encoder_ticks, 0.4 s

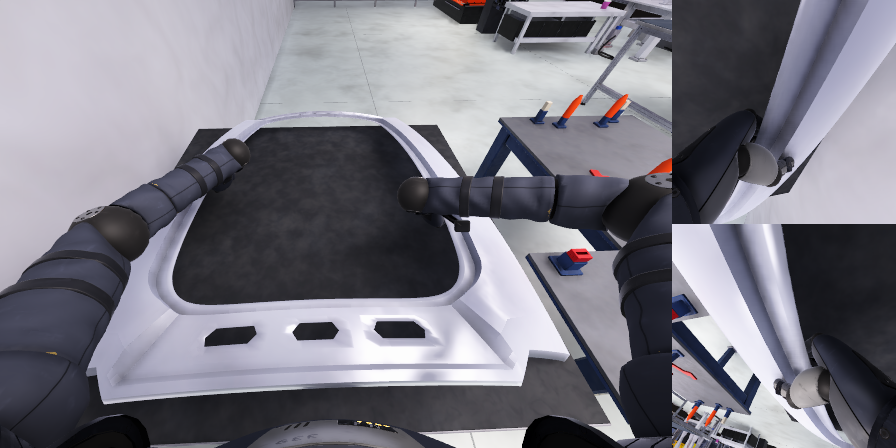R joints 86 37 -109 99 42 -95 -58, 593 -318 188, 60 -79 -9, -8 5 -100, 10, tips 16 43 123, 22 67 126, 4 69 126, -13 71 122, -28 85 110. L joints 70 26 -76 50 25 -80 -94, 732 417 173, 53 84 -11, 12 6 99, 6, tips 15 -40 123, 21 -60 127, 4 -63 126, -13 -67 122, -28 -65 109. Torso joints 668. Base. Head 0 50. Camera 135 1 654, 64 0 -77, 0 -100 0
3032,2473,803,3176,2527,970,1384,10,16,43,123,22,67,126,4,69,126,-13,71,122,-28,85,110,2844,2344,1189,2617,2338,1134,979,6,15,-40,123,21,-60,127,4,-63,126,-13,-67,122,-28,-65,109,668,0,0,2048,2049,2618

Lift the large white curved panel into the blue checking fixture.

3084,2489,816,3217,2552,934,1376,0,20,73,105,20,43,117,4,55,121,-13,65,120,-28,85,110,2876,2375,1202,2688,2343,1081,973,0,20,-72,105,20,-35,115,5,-49,120,-12,-60,120,-27,-62,109,671,0,0,2048,2049,2618
